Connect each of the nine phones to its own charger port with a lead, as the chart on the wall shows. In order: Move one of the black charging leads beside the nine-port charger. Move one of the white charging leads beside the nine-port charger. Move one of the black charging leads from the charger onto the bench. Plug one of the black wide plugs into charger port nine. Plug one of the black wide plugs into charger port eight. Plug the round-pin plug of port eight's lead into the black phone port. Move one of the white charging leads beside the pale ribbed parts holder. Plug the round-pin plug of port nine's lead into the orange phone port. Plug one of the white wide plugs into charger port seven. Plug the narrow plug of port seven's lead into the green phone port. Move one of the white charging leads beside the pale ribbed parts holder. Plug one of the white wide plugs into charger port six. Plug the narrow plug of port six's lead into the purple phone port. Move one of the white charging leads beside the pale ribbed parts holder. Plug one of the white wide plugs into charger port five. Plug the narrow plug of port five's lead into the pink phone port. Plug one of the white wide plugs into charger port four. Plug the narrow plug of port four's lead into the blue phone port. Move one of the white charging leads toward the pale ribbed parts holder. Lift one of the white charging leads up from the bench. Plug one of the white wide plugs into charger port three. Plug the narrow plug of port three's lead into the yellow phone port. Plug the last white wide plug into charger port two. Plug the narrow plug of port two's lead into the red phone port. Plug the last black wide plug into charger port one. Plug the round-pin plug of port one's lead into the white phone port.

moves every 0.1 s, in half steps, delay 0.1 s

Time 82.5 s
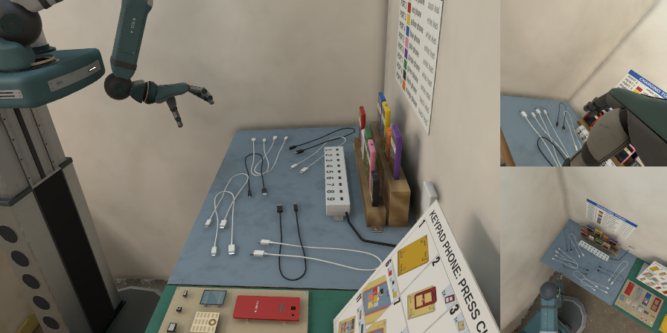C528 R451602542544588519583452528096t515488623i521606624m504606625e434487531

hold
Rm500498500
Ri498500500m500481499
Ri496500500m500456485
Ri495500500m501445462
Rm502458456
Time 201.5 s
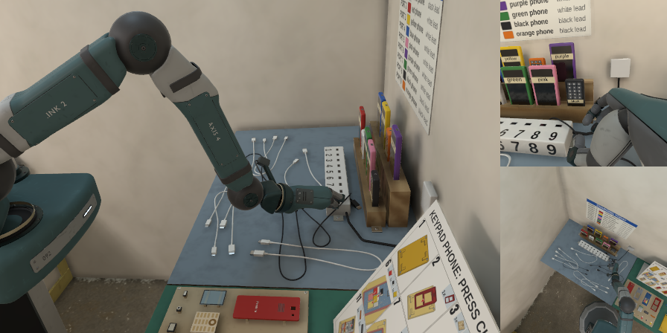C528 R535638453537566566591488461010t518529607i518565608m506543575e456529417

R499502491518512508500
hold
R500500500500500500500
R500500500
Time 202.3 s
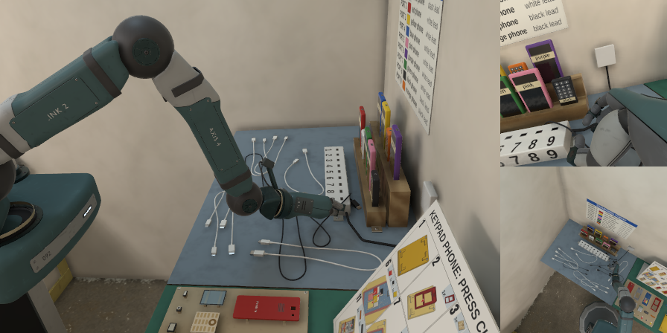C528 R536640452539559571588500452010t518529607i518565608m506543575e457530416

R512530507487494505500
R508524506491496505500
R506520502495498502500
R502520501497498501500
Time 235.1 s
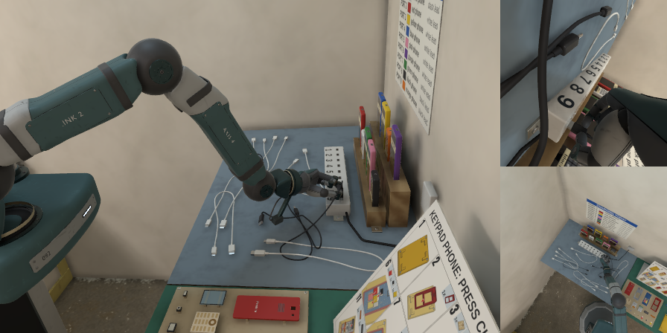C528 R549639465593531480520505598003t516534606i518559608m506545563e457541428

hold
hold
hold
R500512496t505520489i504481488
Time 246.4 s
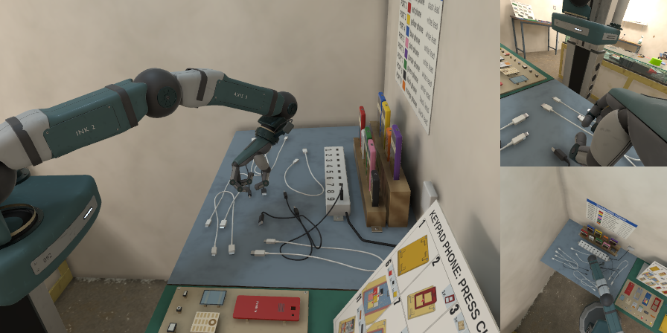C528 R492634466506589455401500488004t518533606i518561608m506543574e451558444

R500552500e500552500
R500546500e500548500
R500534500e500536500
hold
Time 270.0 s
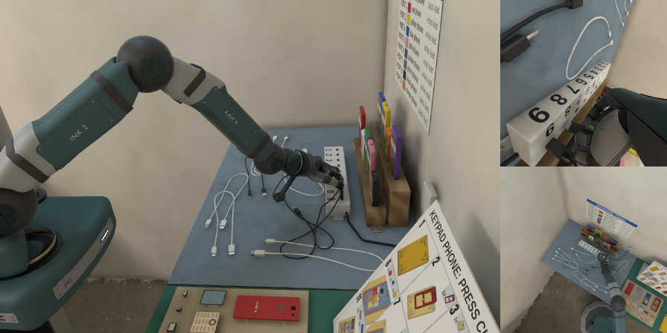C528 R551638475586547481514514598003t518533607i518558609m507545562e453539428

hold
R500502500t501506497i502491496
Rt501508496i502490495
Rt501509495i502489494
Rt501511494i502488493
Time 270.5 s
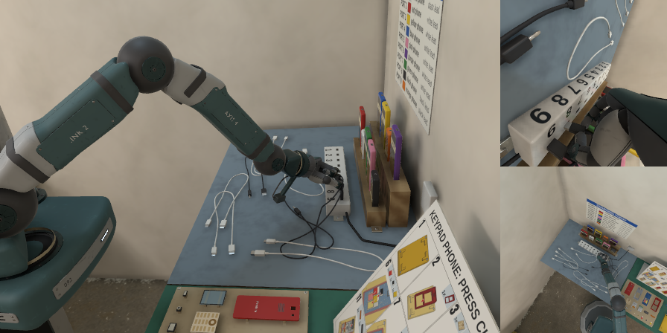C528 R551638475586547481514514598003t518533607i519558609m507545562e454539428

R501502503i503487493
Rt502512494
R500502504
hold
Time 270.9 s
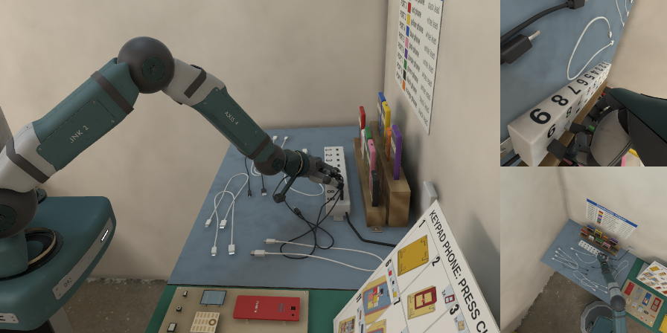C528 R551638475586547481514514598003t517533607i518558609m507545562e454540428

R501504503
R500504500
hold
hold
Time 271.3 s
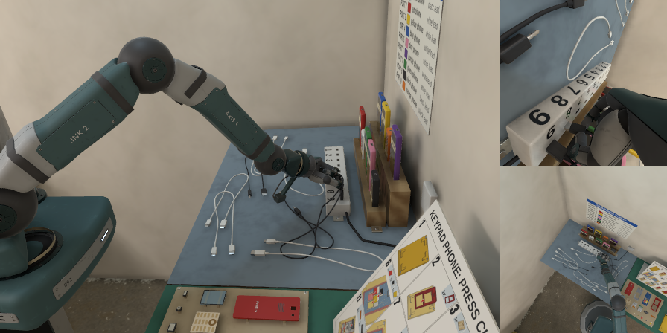C528 R551638475586547481514514598003t517533607i518558609m507545562e454540428

hold
R500500500
R500498500
R499498502
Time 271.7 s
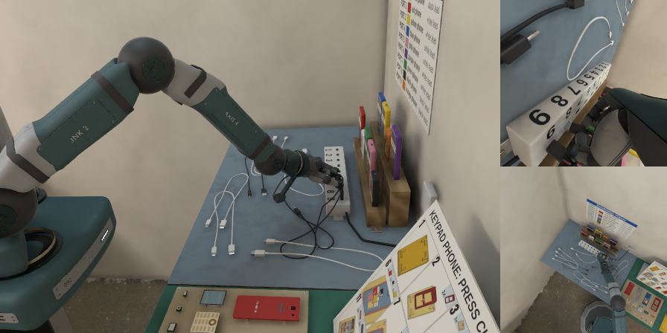C528 R551638475586547481514514598003t517533607i518558609m507545562e454540428

R500498504t501510495i502488494
R500500504t501507497i502491496
R499504502t501506497i502492496
R500506500
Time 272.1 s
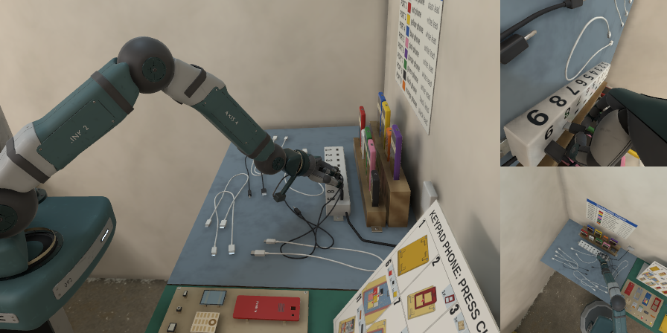C528 R551638476586547482514513598003t517533607i518557609m507545562e453540428

R501506498
Rt501508496i501490495
Rt501509495i501489494
Rt501510495
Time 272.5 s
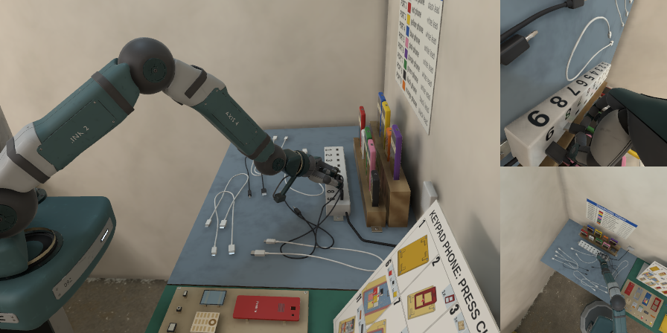C528 R551638476586547482514513598003t517533607i519558609m507545562e454540428

Rt502511494i503487493
Rt502512493i503486492
R499504497
R500506496
R500508494
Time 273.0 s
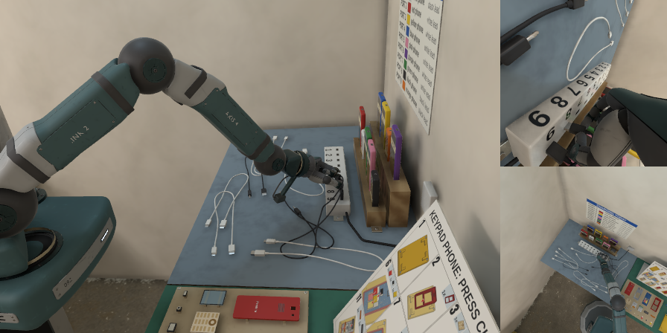C528 R551638475586547482514513598003t517533607i518558609m507545562e454540428

R500510494
R499512493500500500500
R499514493
R500516494
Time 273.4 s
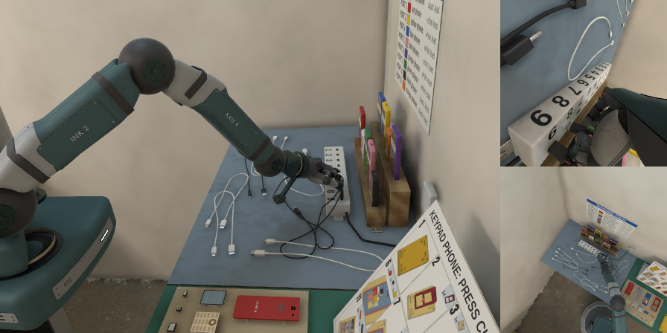C528 R551639475587546481514513598003t517534606i518558609m507545562e454540428

R500516494
R500516494
hold
hold
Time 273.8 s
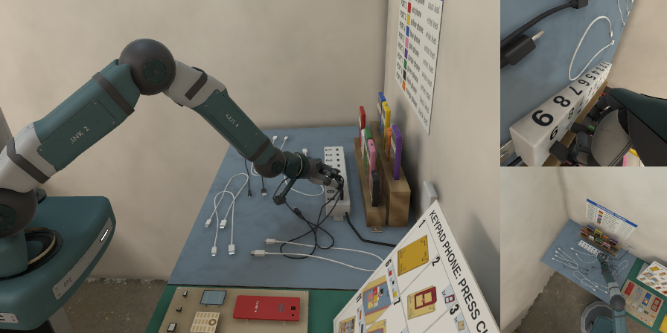C528 R551639475587546481514513598003t516534606i518558609m507545562e454541428

R499512493502500496500
R499510493506500492500
R500510494506500490500
R500512494506500490500
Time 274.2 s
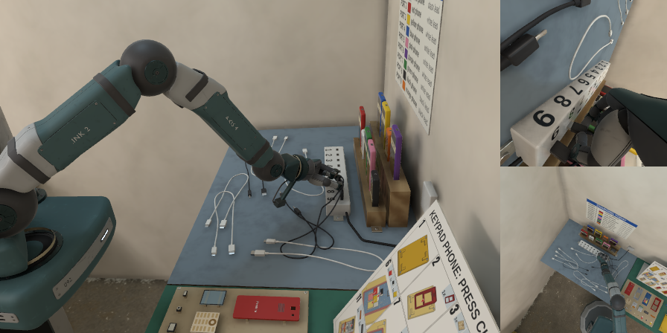C528 R551639475589543482515509598003t517534606i518558609m507545562e454541428

R500512494507500488500
R500512496507500488500
R500512496
R500516496
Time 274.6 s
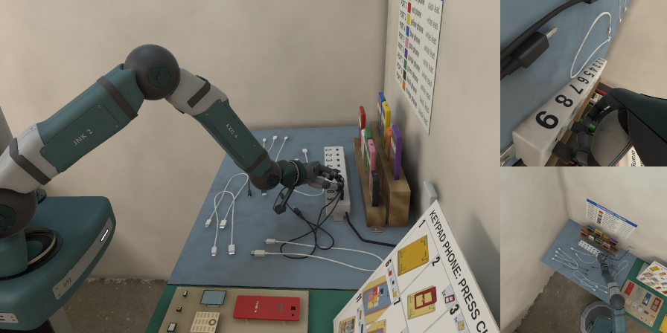C528 R551639474592536484516503599002t516534606i518558609m507545562e455543429

R500518496
R500518496
R502518496
hold
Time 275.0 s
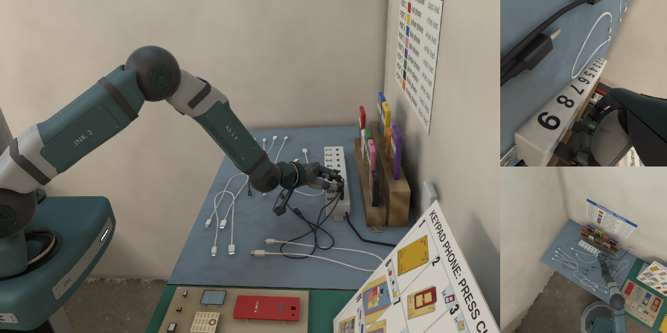C528 R551639474592536484516503599002t516534606i518558609m507545562e456544429

hold
hold
R501510498t503509496i502487493m500500501
R500506500t503504498i501494496m500499505
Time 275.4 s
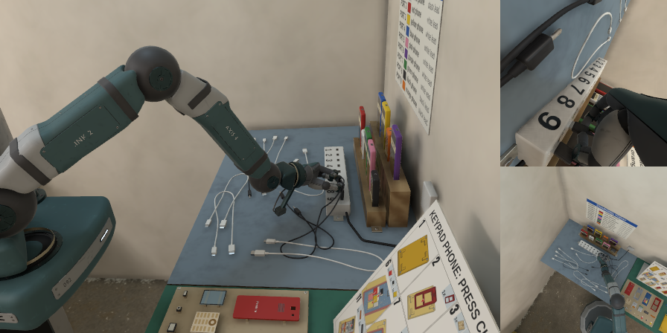C528 R551639474592536484516503599002t515534606i518558609m507545562e456544429

Rt502498500i500502498m500499507
Rt502496501i500505499m500497509
R501506498i500505499m500499507
Rt502496502m500500505
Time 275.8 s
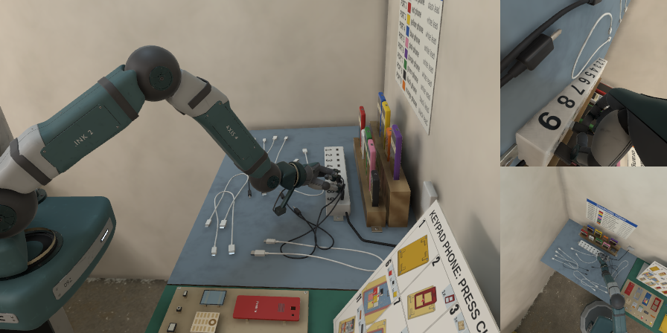C528 R551640474592536484516504599005t516532605i518562608m507543571e456544429

hold
R500500500t501497501i499500500
R500494500t501497501
R502484501i500499501
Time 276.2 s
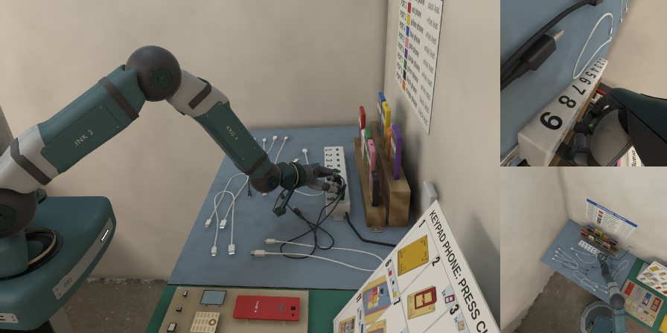C528 R551640474592536484516504599008t518531606i518564607m507543574e456544429

R502478501
R502480501
R499488502502500501500t499501500
hold
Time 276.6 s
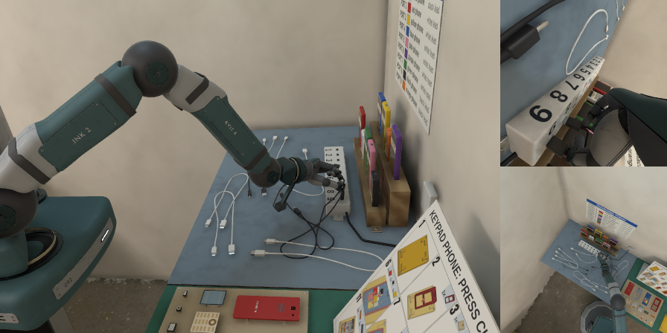C528 R552636474592536484516503599010t519529607i518563608m507543574e455541428

hold
hold
R497500501
R495500502
R495498502
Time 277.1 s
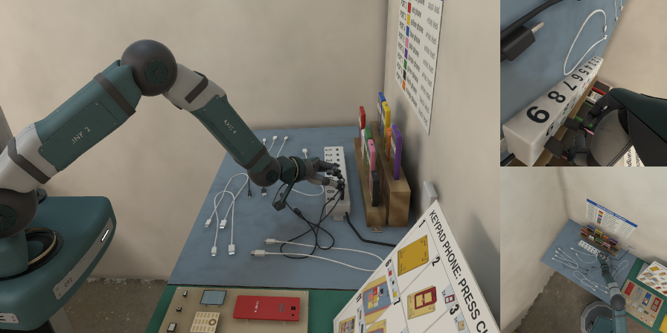C528 R551636474592537484516503599009t518530607i518563608m507543574e454541428

Rt500501500
hold
hold
Rt500505500i501495500
hold
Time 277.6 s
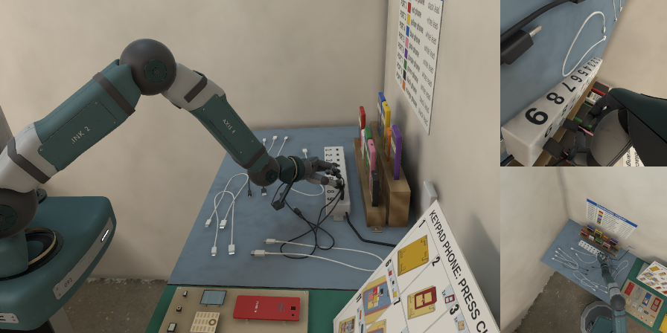C528 R551635475592537484516503599008t518531607i518563608m507543574e454541428

Ri500494500
Ri500494499
Rt499501500i500495500
Rt500497500i501495500
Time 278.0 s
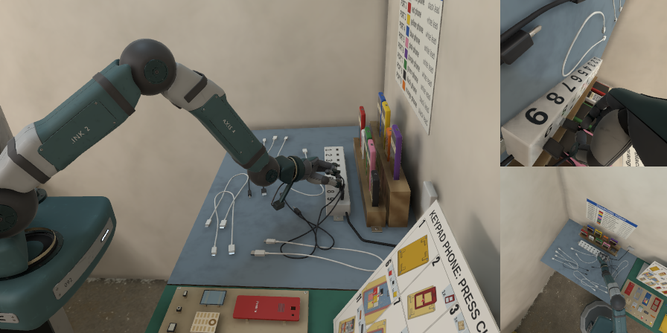C528 R551635475592537484516503599000t518535607i519556608m507543574e454541428

Rt500500499i500498499
Rt501507496i502493496m500500498
Rt502515492i503488492m500500497
Rt502518489i503484489m500500497
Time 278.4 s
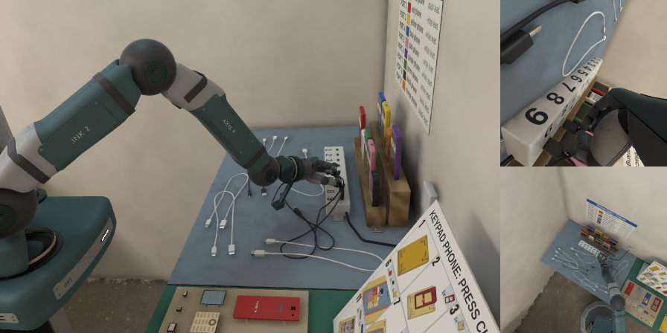C528 R551635475592537484516503599000t518537606i520552607m507544573e454541428

Rt502518489m500500497
Ri504483488m500500497
Rt502519489m500500497
Rt502519488m500500497
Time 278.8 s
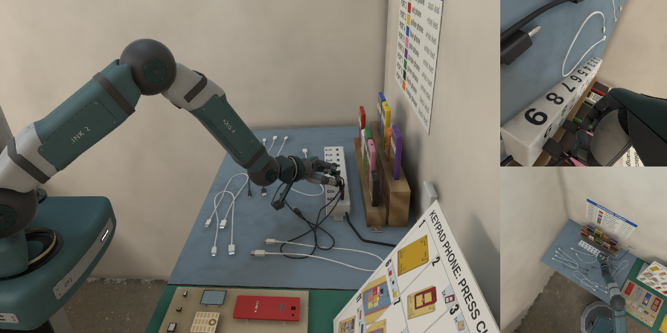C528 R551635475592537485516503599000t518537606i519552608m507544569e454541428

R501502498i504482487m500500497
R503504497
Rt503519487m500500497
R504506495
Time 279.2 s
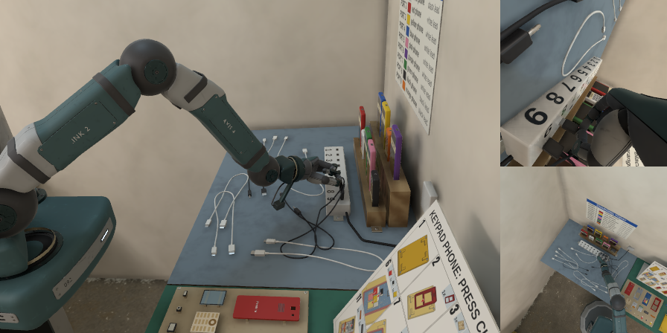C528 R551635475592536484516502599000t517538607i519552608m507544566e454541428

R504508495
R502514494i504481486m500501498
R500518494
R500524494
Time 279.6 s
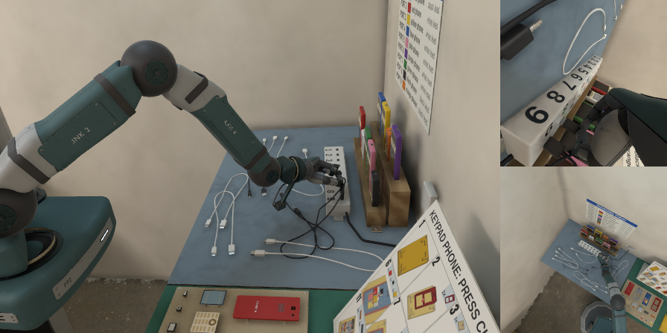C528 R551636474592536484516502599000t517538607i519552608m507544563e455541428

R500528494497500501500
R499532493
R499526493
R499526493
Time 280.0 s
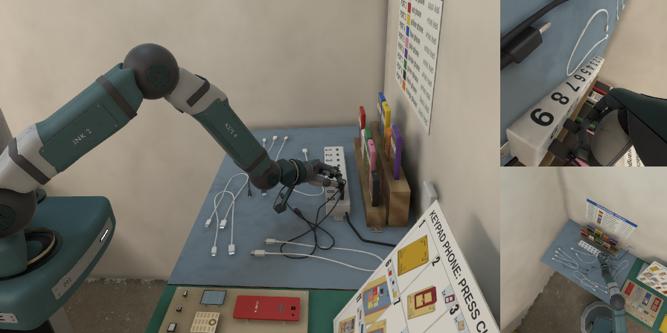C528 R551637474592535484516502599000t516538606i519553609m507545563e455543429

hold
hold
R499510497t504517489i504483487m500500501
R500496500t502509494i502492493m500499505
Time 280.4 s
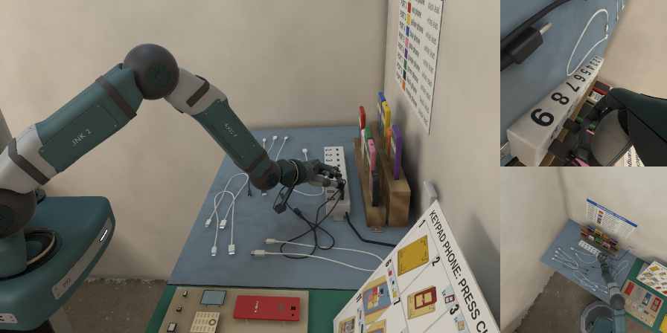C528 R551637474592535484516502599000t516538606i519553609m507545563e455543429

R499494502t501499499i500504498m499499510
R497492501t501495500i499508499m499500507
R483490504500498500500t500494501i499509500m500500503
R465488505500496500500t500495501i499506501m500500502
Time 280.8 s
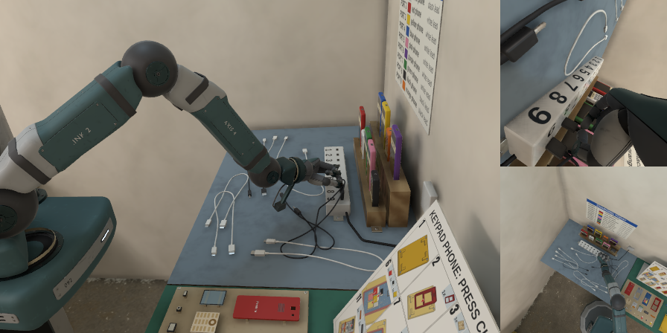C528 R551636474592536484516503599000t518538606i519556607m506544571e455541428

R449482509500494500500t500498500i500502500m500500503
R440478510502494501500m500500502
R440486508512500513500i500499500m500500502
R448494507522506526500
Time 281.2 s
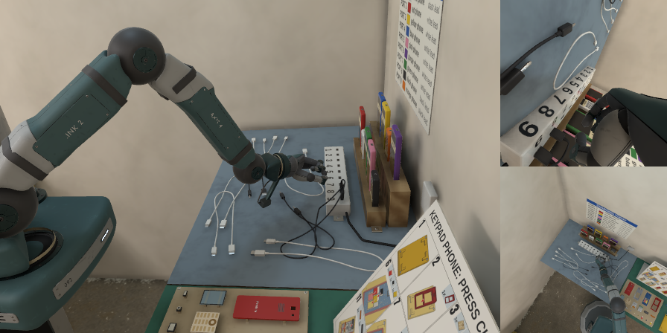C528 R540633476592538488512502599004t517533606i518561608m506544573e450535429

R461502506532516537500
R471508503538522544500
R475512503540526549500
R472514504540528549500
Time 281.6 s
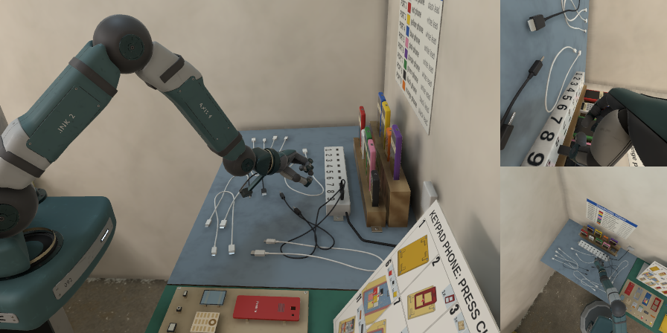C528 R532634477577564490526483595004t517533606i518561608m506543574e446530428

R472512504539530548500
R474512505539532546500
R475512503537534546500
R472514504536536545500
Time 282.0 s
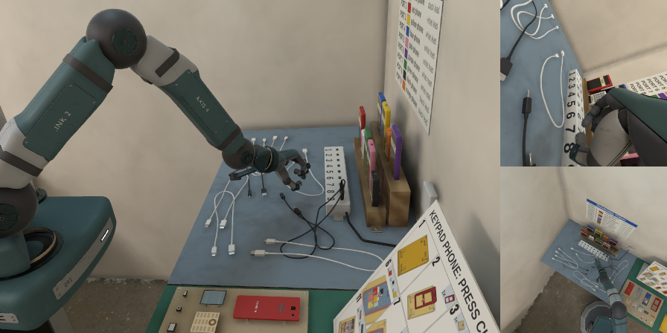C528 R525638479549587498553472580004t517533606i518561608m506543574e444527427

R472512504536538545500
R472512504534540544500
R473514502534540544500
R472514504532542543500
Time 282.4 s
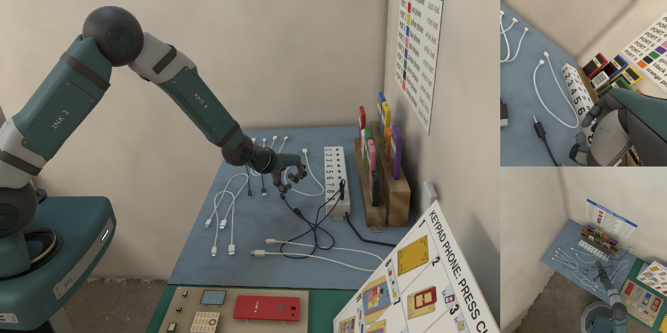C528 R518641480521597512580476555004t517533606i518561608m506543574e443526426

R472514504528542542500
R475512503526540537500
R480510502520534530500
R484508502514526523500
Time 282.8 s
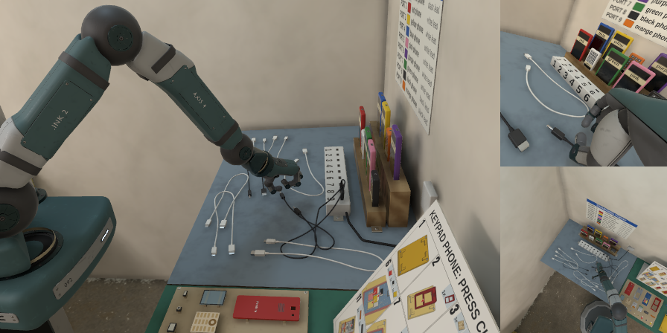C528 R512644481499596529596493525004t517533606i518561608m506543574e442525426

R491504501508514512500
R496502498503506503500
hold
R500500500500500500500
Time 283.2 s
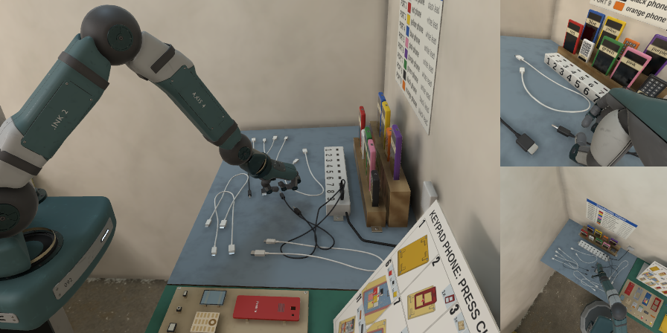C528 R510645481495594534599500516004t517533606i518561608m506543574e442525427

R501502503t500496500i499504500
R501512513500498500500
R503522525500496500500
R504526528500496500500
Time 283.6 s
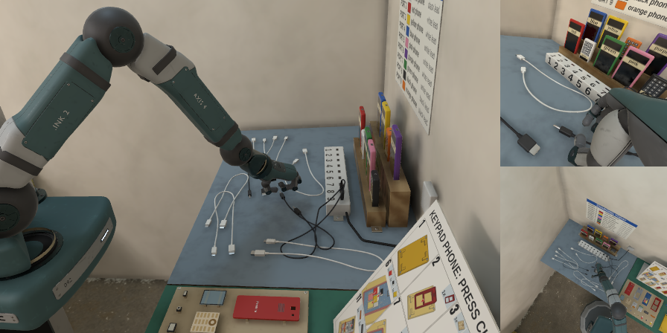C528 R510646483494594534599500517009t517530606i518564608m506543574e443526427

R502526522500496500500
R501524513
R500522506
R501518503
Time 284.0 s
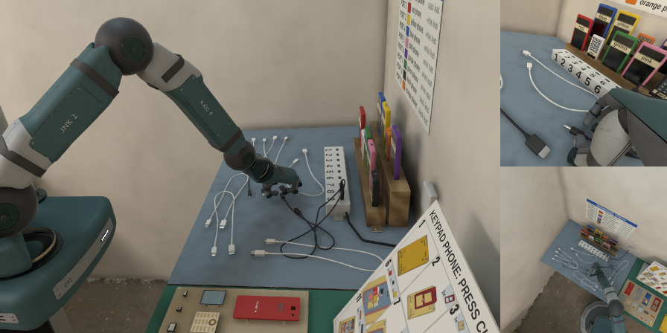C528 R511651487493594533598500519010t518529606i517565608m506543574e445531431

R500518500
R498512499
hold
hold
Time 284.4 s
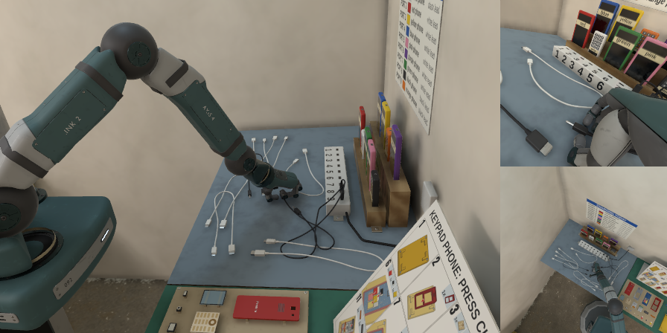C528 R511654487494594534598500519010t518529606i517565608m506543574e446533432

hold
Rt500505500i501495500
hold
Ri501495500
Ri500495500
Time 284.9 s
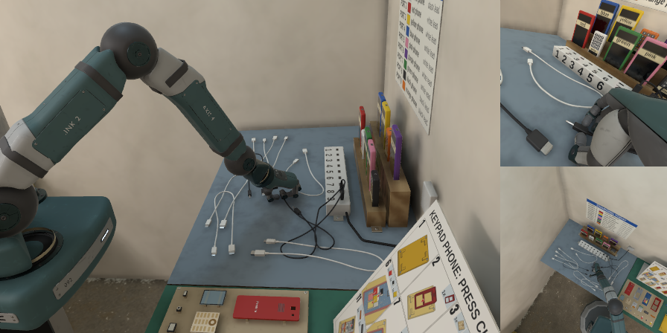C528 R511654487494594534598500519004t518533606i518561608m506543574e446533432

Rt500501500
Rt500501500
Rt500499500
Rt501501499i501497498m500500499
Rt501505497i502494496m500500497
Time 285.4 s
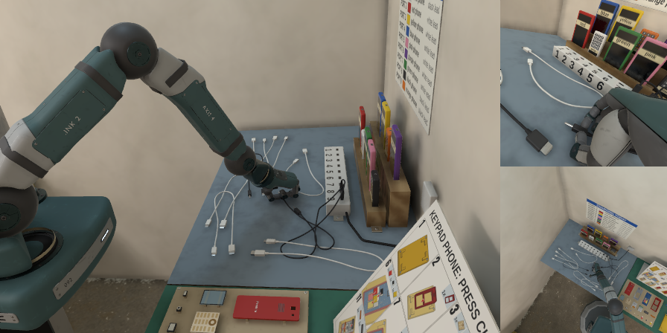C528 R511654487494594534598500519001t518534606i518557608m506543574e446533432

Rt501508496i502492495
Rt500507497m500500497
R500492500t500507497i500492496m500500497
R500484500m500500497
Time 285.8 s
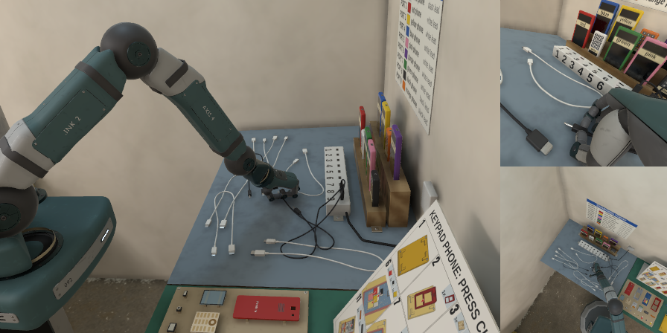C528 R511654487494594534598500519000t518535605i520556607m506543571e446533432

R500476500i501492496m500500497
R501472498t501508496m500500497
R500464500
R500458500t501507497m500500497
